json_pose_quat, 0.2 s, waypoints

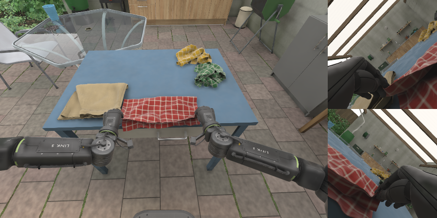R 527 -151 835, 62 6 -78, 78 8 62, 0, tips 12 41 104, 19 44 106, 3 42 107, -11 39 102, -23 40 92. L 502 184 852, 66 3 -76, -75 -3 -66, 0, tips 10 -58 96, 17 -36 103, 4 -30 100, -11 -38 102, -23 -40 92. Base. Head 0 50. Camera 130 0 1345, 64 0 -77, 0 -100 0
{"right": {"position": [0.527, -0.151, 0.835], "rotation": [0.221, 0.632, 0.701, 0.245], "gripper": 0.000, "thumb": [0.012, 0.041, 0.104], "index": [0.019, 0.044, 0.106], "middle": [0.003, 0.042, 0.107], "ring": [-0.011, 0.039, 0.102], "little": [-0.023, 0.040, 0.092]}, "left": {"position": [0.502, 0.184, 0.852], "rotation": [0.252, -0.675, 0.650, -0.242], "gripper": 0.000, "thumb": [0.010, -0.058, 0.096], "index": [0.017, -0.036, 0.103], "middle": [0.004, -0.030, 0.100], "ring": [-0.011, -0.038, 0.102], "little": [-0.023, -0.040, 0.092]}, "base": [0.000, 0.000, 0.000], "head": [0.001, 0.871]}

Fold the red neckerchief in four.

{"right": {"position": [0.528, -0.148, 0.815], "rotation": [0.215, 0.634, 0.703, 0.239], "thumb": [0.020, 0.081, 0.075], "index": [0.015, 0.017, 0.091], "middle": [0.005, 0.026, 0.098]}, "left": {"position": [0.497, 0.184, 0.840], "rotation": [0.255, -0.673, 0.649, -0.246], "thumb": [0.018, -0.076, 0.080], "index": [0.015, -0.018, 0.091], "middle": [0.005, -0.027, 0.098]}, "head": [0.001, 0.869]}
